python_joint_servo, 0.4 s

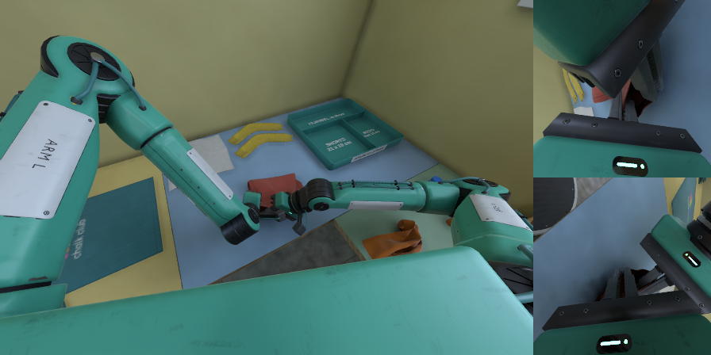R joints 52 52 -84 130 59 -39 87, 397 -43 25, 12 72 -68, 11 67 73, 9. L joints 105 -1 -136 129 -154 72 47, 445 -22 39, 67 -24 -70, -66 23 -71, 3. Torso joints 562. Base. Head -8 52. Camera 129 -12 586, 61 -8 -79, -14 -99 0
right.servo_j([0.905, 0.899, -1.468, 2.271, 1.028, -0.689, 1.511])
right.gripper.move(0.009)
left.servo_j([1.834, -0.009, -2.378, 2.259, -2.687, 1.265, 0.817])
left.gripper.move(0.003)
torso.move(0.562)
base.move(0.000, 0.000, 0.000)
head.move(-0.138, 0.907)

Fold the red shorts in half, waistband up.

right.servo_j([0.902, 0.904, -1.470, 2.269, 1.031, -0.683, 1.504])
right.gripper.move(0.004)
left.servo_j([1.835, -0.009, -2.378, 2.259, -2.687, 1.264, 0.817])
left.gripper.move(0.000)
